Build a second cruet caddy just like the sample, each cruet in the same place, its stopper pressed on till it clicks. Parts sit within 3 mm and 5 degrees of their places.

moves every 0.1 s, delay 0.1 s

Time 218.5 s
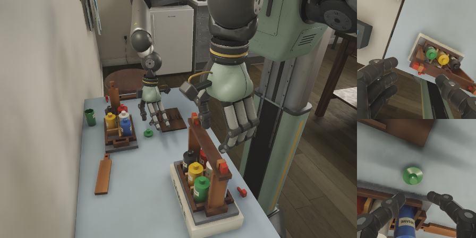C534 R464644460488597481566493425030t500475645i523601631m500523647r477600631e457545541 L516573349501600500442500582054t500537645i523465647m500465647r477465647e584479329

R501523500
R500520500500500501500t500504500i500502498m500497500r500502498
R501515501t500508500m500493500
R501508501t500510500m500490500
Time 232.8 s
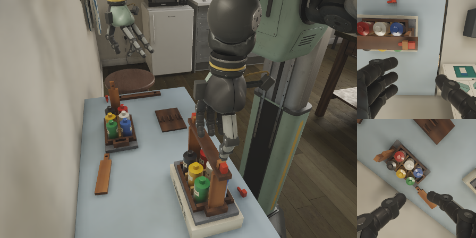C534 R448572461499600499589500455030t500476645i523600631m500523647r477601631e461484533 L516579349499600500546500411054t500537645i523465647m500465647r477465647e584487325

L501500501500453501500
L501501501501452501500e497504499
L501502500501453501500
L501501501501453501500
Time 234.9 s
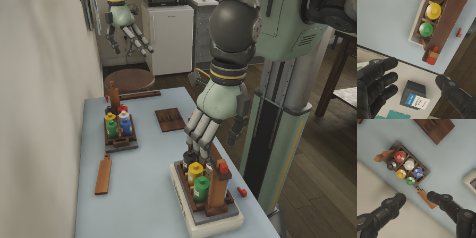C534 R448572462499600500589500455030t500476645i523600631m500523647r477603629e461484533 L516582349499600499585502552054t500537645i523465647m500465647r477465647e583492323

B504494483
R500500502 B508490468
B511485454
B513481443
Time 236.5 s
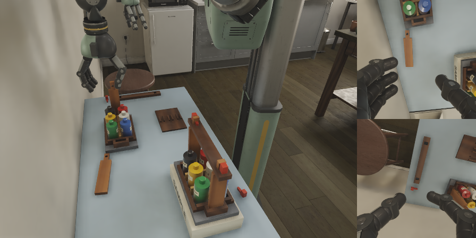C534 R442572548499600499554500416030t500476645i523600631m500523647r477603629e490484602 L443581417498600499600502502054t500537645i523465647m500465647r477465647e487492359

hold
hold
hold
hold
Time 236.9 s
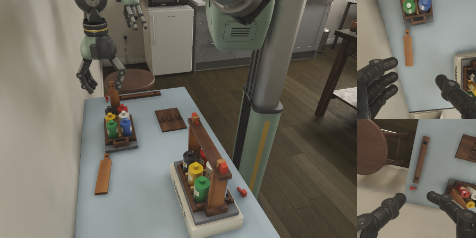C534 R441572547499600500554500416030t500476645i523600631m500523647r477603629e489484602 L443582416498600500600502502054t500537645i523465647m500465647r477465647e487492359

hold
hold
hold
L502510495
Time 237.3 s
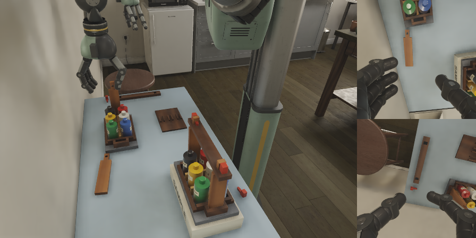C534 R441572547499600500554500416030t500476645i523600631m500523647r477603629e489484602 L443582416498600500600502502054t500537645i523465647m500465647r477465647e487492359

L503522490
L504536483500498500500
L504548478500497500500
L502555477500497500500e499526492
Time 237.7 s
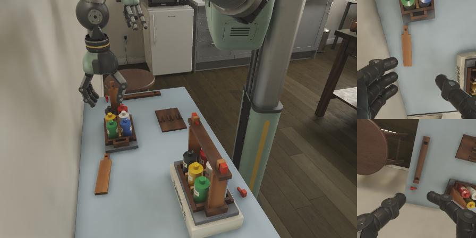C534 R441572548499600500554500416030t500476645i523600631m500523647r477603629e489484602 L444596410499600500600501504054t500537645i523465647m500465647r477465647e488501355

L498558479500497501500e495526497
L493559485500497501500e492538497
L488559490500497501500e487546503
L482556496500496500500e482541510
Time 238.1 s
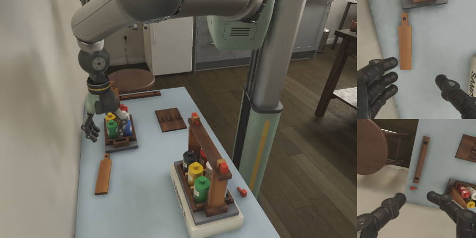C534 R441572547499600500554500416030t500476645i523600631m500523647r477603629e489484602 L441622403499600500600501509054t500537645i523465647m500465647r477465647e485516354

L478553502500497501500e478538517
L481545504500498501500
L487535503
L493523502
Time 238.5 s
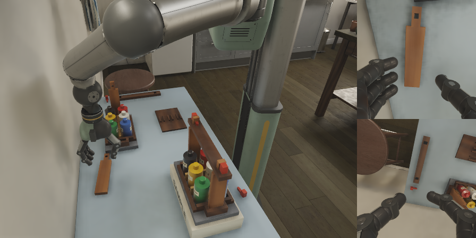C534 R441572547499600500554500416030t500476645i523600631m500523647r477603629e489484602 L432642404499600500599501512054t500537645i523465647m500465647r477465647e477528361

L499515501
L501507500
L501501500
hold
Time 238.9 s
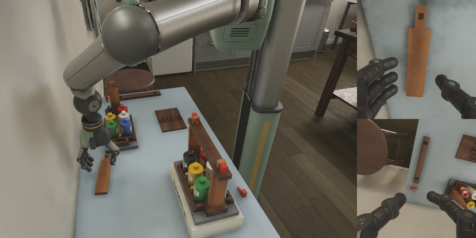C534 R442572547499600500554500416030t500476645i523600631m500523647r477603629e489484602 L432647404499600500599501512054t500537645i523465647m500465647r477465647e476531362

hold
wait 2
L500509504
L499517508
L500518508
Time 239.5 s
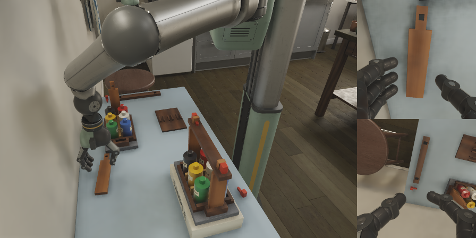C534 R442572547499600500554500416030t500476645i523600631m500523647r477603629e489484602 L432649405499600500599501512054t500537645i523465647m500465647r477465647e475533364

L500514505
L501511502500500501500
L501510500t500498500i500502500m500502500r500502500
L501510499t500495500i500505500m500505500r500505500e497505505
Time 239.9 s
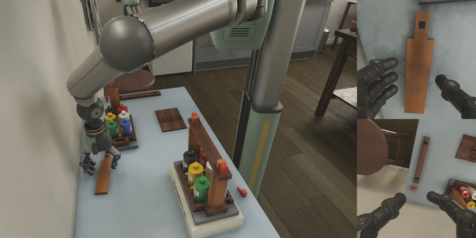C534 R441572548499600500554500416030t500476645i523600631m500523647r477603629e489484602 L431655407498600500599502512054t500537645i523465647m500465647r477465647e473537365

L501509500t500491500i500509500m500509500r500509500e496504506
L501505500t500489500i500511500m500511500r500511500
Lt500497499i500502500m500502500r500502500
Lt500489497i500505499m500505499r500505499
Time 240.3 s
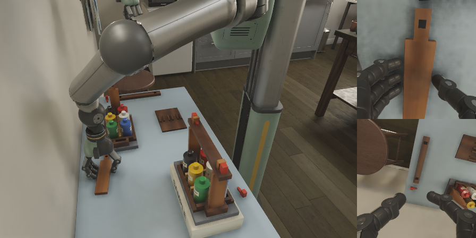C534 R441572548499600500554500416030t500476645i523600631m500523647r477603629e489484602 L431659407498600500599502512038t500529645i523474647m500474647r477474647e473538367

Lt500481494i500508498m500508498r500508498
Lt500476492i500512497m500512497r500512497
Lt500479493i500512497m500512497
Lt500478492i500514496m500514496r500514496
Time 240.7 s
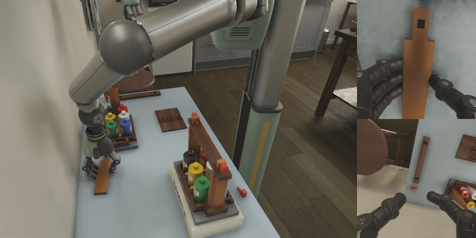C534 R441572547499600500554500416030t500476645i523600631m500523647r477603629e489484602 L431659407498600500599502512034t500526644i523474646m500474646r477474646e473538367

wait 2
Rt500492503i500499500m500508502r500496504
Rt500478505i500493505m500523504r500487510
Rt500463503i500485510m500540502r500479514
Rt500459499i500480511m500541498r500480513
Ri500486507m500527497r500483509
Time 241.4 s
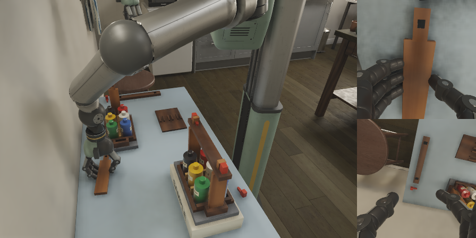C534 R441572547499600500554500416083t500452650i523586642m500552651r477588640e489484602 L431659407498600500599502512034t500526644i523474646m500474646r477474646e473538367

Rt500482496i500493502m500515496r500489505
Rt500488496
hold
Rt500498498i500499498m500500499r500498500
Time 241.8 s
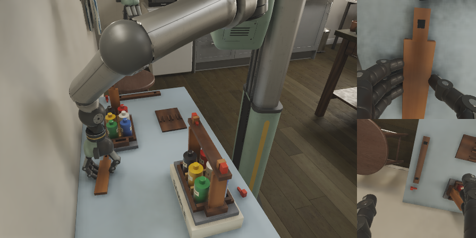C534 R441572547499600500554500416126t500427646i523573648m500573647r477574647e489484602 L431659407498600500599502512034t500526644i523474646m500474646r477474646e473538367

Rt500504499i500495499m500495500r500495500 L501494500
Rt500508500i500492500m500492500r500492500 L501486500501500500500
Rt500510500i500491500m500490500r500490500 L501471500507499502500
Rt500510500i500490500m500490500r500489500 L502459499515498504500
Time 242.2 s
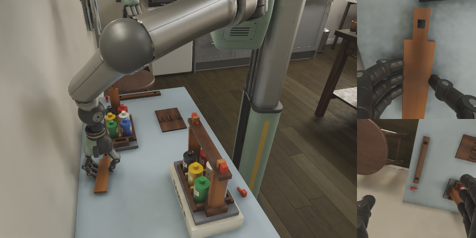C534 R441572548499600500554500416117t500431645i523567647m500566647r477567647e489484602 L431655407498600502599502512034t500526644i523474646m500474646r477474646e476535362

Rt500508500i500489500m500489500r500489500 L503451499524497506500e547481457
Rt500506500i500489500m500489500r500489500 L504447499531497508500
Rt500506500i500489500m500489500r500489500 L505448503535497508500
Rt500506500i500489500m500489500r500489500 L505453507536497508500
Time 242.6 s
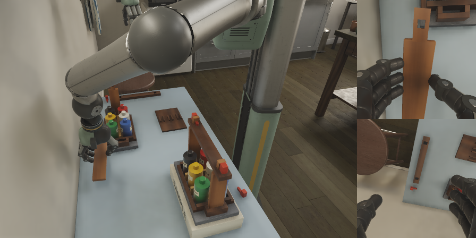C534 R442572547499600500554500416095t500441646i523554647m500553647r477554647e489484602 L432633408487592538598506518034t500526644i523474646m500474646r477474646e500529344

Rt500507500i500489500m500489500r500489500 L506458514536497508500
Rt500508500i500488500m500488500r500489500 L507464522535498508500
Rt500509500i500488500m500488500r500489500 L510476533536498508500
Rt500510500i500489500m500489500r500489500 L513489541536499507500
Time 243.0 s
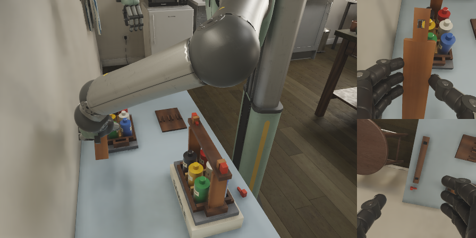C534 R441572547499600500554500416074t500448646i523540647m500540647r477540647e489484602 L434615416476558577597506525034t500526644i523474646m500474646r477474646e515532339

Rt500510500i500495500m500495500r500495500 L515505544534499507500e483532510
Rt500510500i500496500m500496500r500495500 L515516544532499507500e473546518
Rt500509500 L513525534527500505500
Rt500510500 L509530521520500504500
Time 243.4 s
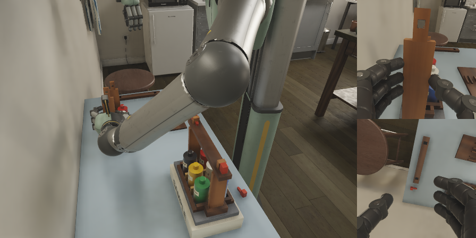C534 R441572547499600500554500416056t500459646i523533647m500532647r477533647e489484602 L439617434472514595596502528034t500526644i523474646m500474646r477474646e507548345

Rt500504499i500496499m500497499r500496499 L506526510511499502500
Ri500499500m500499500r500500499 L505519505
Rt500503499 L502509502
Rm500501500
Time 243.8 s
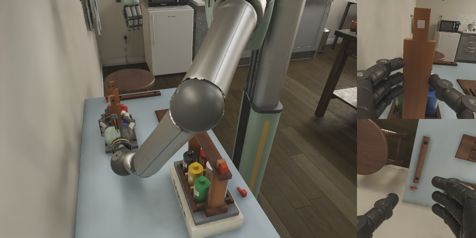C534 R441572547499600500554500416048t500464645i523530646m500530646r477530646e489484602 L441627438471500596596500529034t500526644i523474646m500474646r477474646e505560351

hold
hold
hold
hold
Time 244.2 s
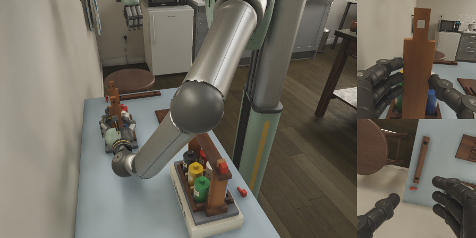C534 R441572547499600500554500416047t500467645i523531647m500531646r477531646e489484602 L440627438471500596596500529034t500526644i523474646m500474646r477474646e505560351

L503501500
L504503500501500501500
L503504501
L501505501
